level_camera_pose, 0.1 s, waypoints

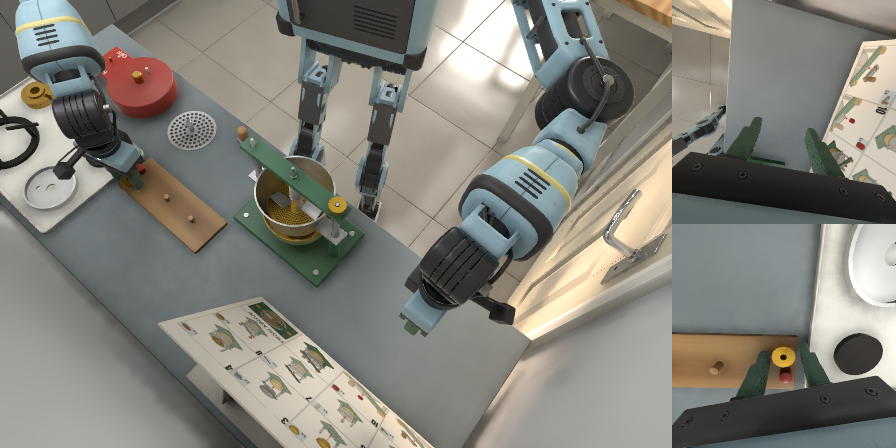R -410 858 508, 0 100 0, -90 0 43, 41. L 162 731 196, 0 100 0, -65 0 -76, 60. Base. Camera 884, 3 90 43, 100 -3 0
R397714377500600500410500543041 L541683299500600500435500424060 B500500500

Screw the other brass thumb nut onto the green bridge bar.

R397715377501600500410501544041 L540683299500600500435500424060
